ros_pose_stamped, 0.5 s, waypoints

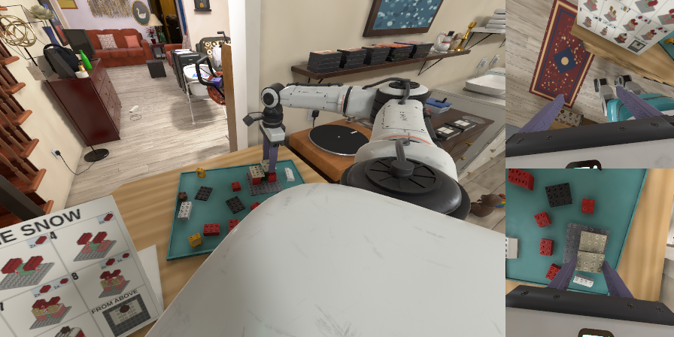R 336 -591 87, 0 0 -100, 69 -72 1, 63. L 268 258 382, 0 0 -100, 0 -100 0, 128. Base. Head -60 40. Camera 112 -74 534, 38 -66 -65, -87 -50 0
right_pose: {position: {x: 0.3362, y: -0.5909, z: 0.0868}, orientation: {x: 0.927, y: 0.374, z: 0.002, w: 0.003}}
right_gripper: {position: 0.0626}
left_pose: {position: {x: 0.2683, y: 0.2584, z: 0.3824}, orientation: {x: 1.000, y: 0.000, z: 0.000, w: 0.000}}
left_gripper: {position: 0.1280}
base: {forward: 0.0000, left: 0.0000, turn_left: 0.000}
head: {pan: -1.051, tilt: 0.701}

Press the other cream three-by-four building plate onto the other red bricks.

right_pose: {position: {x: 0.3290, y: -0.5945, z: 0.0730}, orientation: {x: 0.935, y: 0.356, z: -0.001, w: 0.002}}
right_gripper: {position: 0.0520}
left_pose: {position: {x: 0.2685, y: 0.2587, z: 0.3820}, orientation: {x: 1.000, y: 0.000, z: 0.000, w: 0.000}}
base: {forward: -0.0002, left: 0.0000, turn_left: 0.000}
head: {pan: -1.049, tilt: 0.701}
